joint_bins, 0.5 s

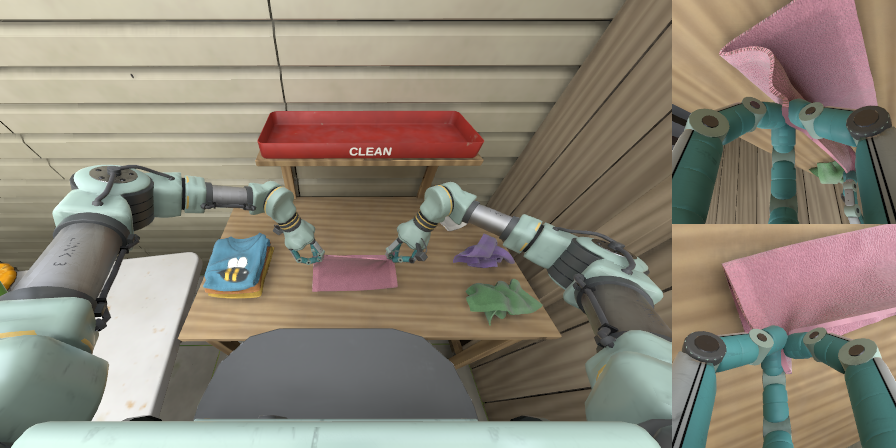R joints 62 42 -75 89 -116 89 142, 492 -179 106, -11 37 -92, 61 76 23, 0, tips 0 -6 142, 1 7 141, -9 -4 142. L joints 86 27 -115 89 -87 56 37, 489 62 107, -12 -37 -92, 99 -1 -13, 0, tips 0 10 143, 5 -3 141, -6 -4 141. Torso joints 426. Base. Head 0 48. Camera 106 -1 699, 67 0 -75, 0 -100 0

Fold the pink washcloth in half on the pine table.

130 104 122 72 137 132 95 57 128 128 128 128 128 128 128 128 128 111 110 134 73 147 149 82 52 128 128 128 128 128 128 128 128 128 128 128 128 128 128 128
